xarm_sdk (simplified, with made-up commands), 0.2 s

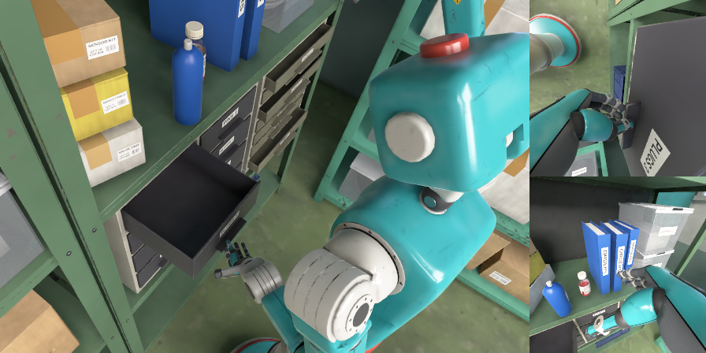R 350 -200 1456, 39 63 -67, 85 -52 0, 63, tips 10 -8 81, 14 69 82, 3 70 83, -8 70 80, -19 69 68. L 269 65 972, 94 -32 -12, 11 -4 99, 12, tips 11 -23 83, 14 -48 84, 2 -44 85, -9 -42 82, -22 -37 74. Camera 2 373 1782, 35 -49 -80, -66 -73 16
right.set_servo_cartesian([350.3, -199.5, 1455.9, 179.7, -48.2, 58.6])
right.set_gripper_position(850)
right.move_thumb(9.8, -7.6, 81.3)
right.move_index(13.9, 69.4, 82.1)
right.move_middle(2.6, 69.8, 82.7)
right.move_ring(-8.3, 70.1, 80.3)
right.move_little(-18.6, 68.6, 67.6)
left.set_servo_cartesian([268.8, 65.5, 972.5, 96.6, -0.3, 71.2])
left.set_gripper_position(167)
left.move_thumb(11.1, -23.2, 83.0)
left.move_index(14.4, -47.6, 83.8)
left.move_middle(2.2, -43.5, 84.6)
left.move_ring(-9.1, -42.0, 82.2)
left.move_little(-21.7, -37.3, 73.7)

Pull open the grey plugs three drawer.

right.set_servo_cartesian([348.8, -199.7, 1456.1, 179.8, -48.2, 58.5])
left.set_servo_cartesian([265.9, 65.2, 971.7, 96.6, -0.2, 71.2])
left.set_gripper_position(850)
left.move_thumb(10.5, 22.4, 72.1)
left.move_index(14.1, -86.2, 70.9)
left.move_middle(2.6, -85.5, 72.9)
left.move_ring(-8.6, -85.6, 70.5)
left.move_little(-22.3, -79.3, 58.5)
